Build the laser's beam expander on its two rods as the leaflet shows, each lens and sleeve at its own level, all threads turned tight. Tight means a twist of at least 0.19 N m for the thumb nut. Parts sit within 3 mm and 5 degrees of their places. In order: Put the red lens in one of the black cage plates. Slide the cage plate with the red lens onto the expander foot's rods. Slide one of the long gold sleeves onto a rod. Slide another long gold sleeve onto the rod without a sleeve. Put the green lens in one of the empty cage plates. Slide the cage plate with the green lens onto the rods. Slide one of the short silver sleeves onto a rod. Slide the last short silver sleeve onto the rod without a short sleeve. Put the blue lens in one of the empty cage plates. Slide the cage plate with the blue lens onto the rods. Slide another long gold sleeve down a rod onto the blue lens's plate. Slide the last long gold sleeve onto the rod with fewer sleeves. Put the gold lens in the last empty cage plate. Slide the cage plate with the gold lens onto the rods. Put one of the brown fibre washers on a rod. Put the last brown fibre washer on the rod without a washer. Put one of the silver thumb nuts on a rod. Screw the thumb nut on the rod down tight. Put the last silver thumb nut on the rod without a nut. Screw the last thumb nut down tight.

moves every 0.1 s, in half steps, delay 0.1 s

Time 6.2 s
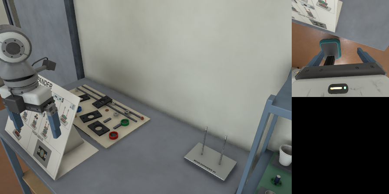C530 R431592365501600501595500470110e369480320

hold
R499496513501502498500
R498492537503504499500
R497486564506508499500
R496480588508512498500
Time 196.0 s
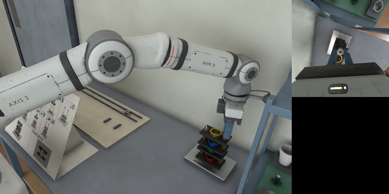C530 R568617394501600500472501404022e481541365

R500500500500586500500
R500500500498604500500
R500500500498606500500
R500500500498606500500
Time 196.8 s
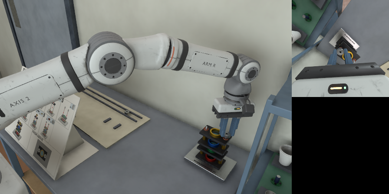C530 R568617394500600500400500500022e481542366

R500500500498606500500
R500500500500606500500
R500500500500600500500
R500500500498564500500
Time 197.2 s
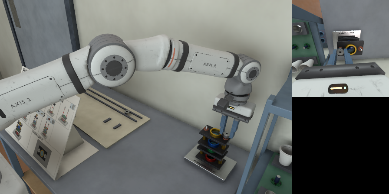C530 R568617394499600500429500570022e482543366

hold
R500500500500504500500
hold
hold
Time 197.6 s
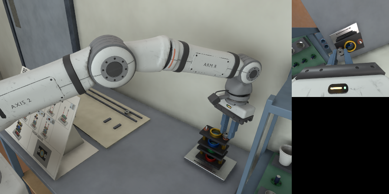C530 R568617394499600499451500587022e482544366

R500500500500500500510
R500500500500500500509
hold
hold
R500500500500492500500
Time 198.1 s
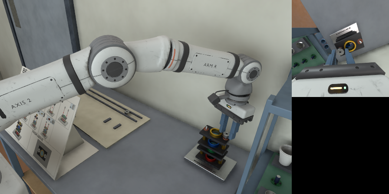C530 R569617394499600499452500588031e482544366

R498500500500456500500
R498500500500418500500
R500498500502398500500
R500500500502394500500
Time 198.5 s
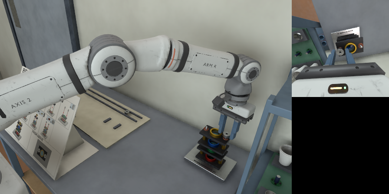C530 R568617394499600499427500569031e482543366

R500500500502394500500
R500500500502394500500
R500500500502392500500
R500500498500392500500
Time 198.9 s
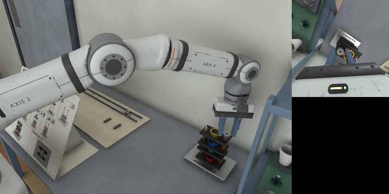C530 R568617394500600500400500498031e482543366

R500498498500394500500
R498498500500394500500
R498500500502394500500
R500500500502394502500
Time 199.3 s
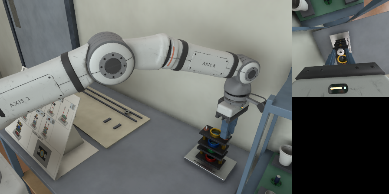C530 R568617394501600500431500427031e481542366

R502498500500394500500
R500500500500394500500
R498500500502394500500
R500500500502394500500
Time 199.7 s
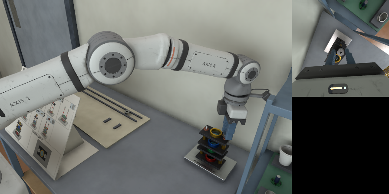C530 R568618394501600500503500400031e481542365

R500500500500394500500
R500498500500392500500
R500498500500392500500
R500500498500394502500
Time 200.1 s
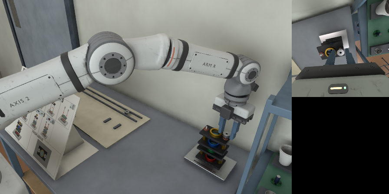C530 R568618394500600501565500424031e481542365

R498500500500394502500
R498500500502394500500
R500500500502394500500
R500500498502394500500
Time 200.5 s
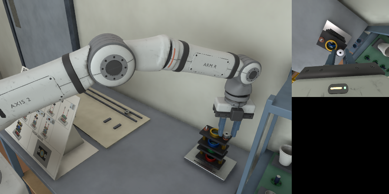C530 R568618394499600500600501493031e482543365

R500500500500394500500
R500498500500394500500
R498498500502392500500
R500500500502392500500
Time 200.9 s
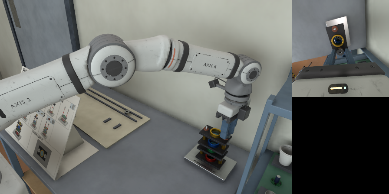C530 R568617394499600500569501572031e482543366

R500500498502394500500
R500500500500402500500
R500500500500438500500
R500500500500476500500
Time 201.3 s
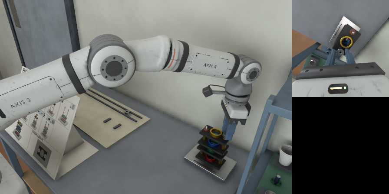C530 R568618394499600500499500600031e482543366

hold
R498500500500500500469
hold
R500498500
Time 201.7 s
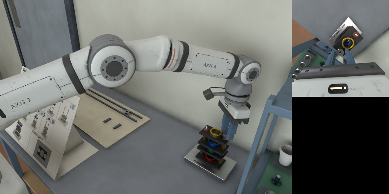C530 R568618394499600500488500599031e482543366

hold
R500498500500508500500
R500498500500544500500
R500498500500584500500
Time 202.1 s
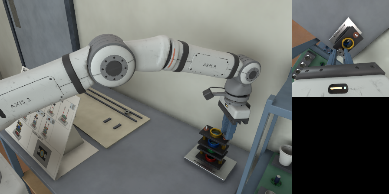C530 R568618394499600499490500600024e482543366

R500498500500602500500
R500498500498606500500
R500498500498606500500
R500498500498606500500
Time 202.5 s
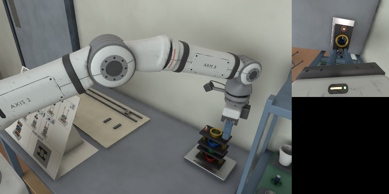C530 R568618394499600501555500583024e482543365

R500498500498606500500
R500498500498606500500
R500498500498608500500
R500498500498608500500
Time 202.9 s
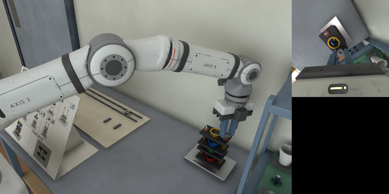C530 R568618394499600501598500520024e482543365

R500498500498606500500
R500498500498606500500
R498498500500606500500
R498498500500606500500
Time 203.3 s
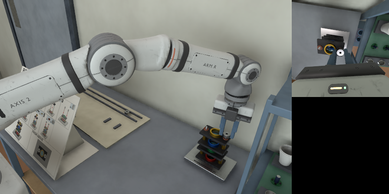C530 R568618394500600501583501445024e482543365

R498498500498606500500
R498498500498606500500
R498498500498608500500
R498498500498608500500
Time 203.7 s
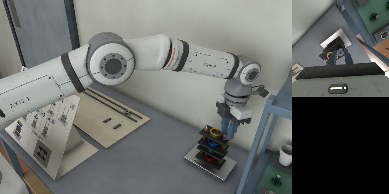C530 R569618394500600501520501402024e482542365

R498498500498606500500
R498498500498606500500
R498498500498606500500
R498498502498606500500
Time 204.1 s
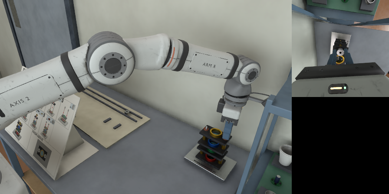C530 R568618394501600500445501417024e481542365

R498498502498606500500
R498498502500606500500
R500498502500608500500
R500498502500608500500
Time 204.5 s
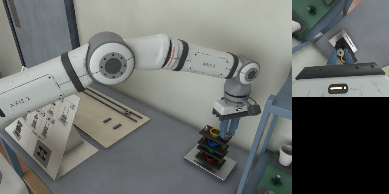C530 R568618394501600499402500480024e481542366

R500498502500606500500
R500498502498606500500
R500498502498606500500
R500498502498600498500
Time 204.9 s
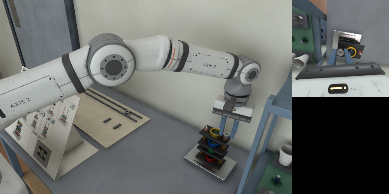C530 R568618394500600500412500547024e482543366

R500498502500564498500
hold
hold
R500498500500500500500
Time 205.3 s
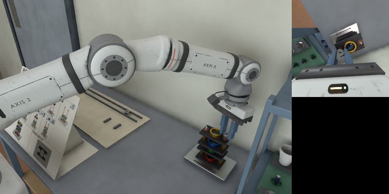C530 R568618394499600500451500587024e482543366

hold
hold
R500498500500500500510
R500498500500500500507
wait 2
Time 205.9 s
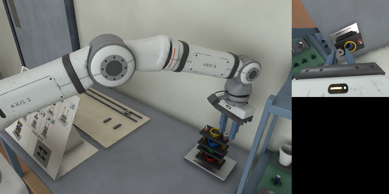C530 R568618394499600500452500588034e482543366

R500500500500492500500
R500500500500456500500
R500500500500416500500
R500500500502398500500
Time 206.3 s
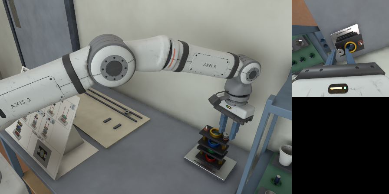C530 R568618394499600499441500580031e482543366

R500500500502394500500
R500500500502394500500
R498498500500394500500
R498498500500394500500
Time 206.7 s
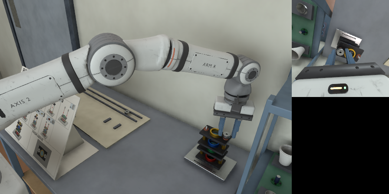C530 R568618394500600500401500517031e482543366

R500500500500394500500
R500500498502394502500
R500500500502392502500
R500498500502392500500
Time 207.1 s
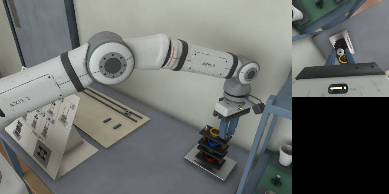C530 R568618394500600500418500442031e481542366

R500500500500394500500
R500498498500394500500
R500500500502394500500
R500500500502394500500
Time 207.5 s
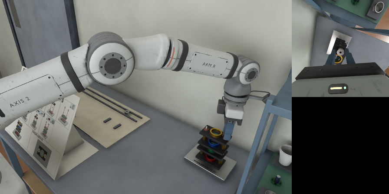C530 R568618394501600500474500403031e481542365

R500498500500394500500
R500498500500394500500
R498500500502394500500
R498500500502394500500
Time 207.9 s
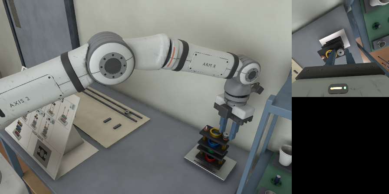C530 R568618394501600501558500418031e481542365

R500498500500392500500
R500498500500392500500
R500500500500394500500
R500500498500394500500
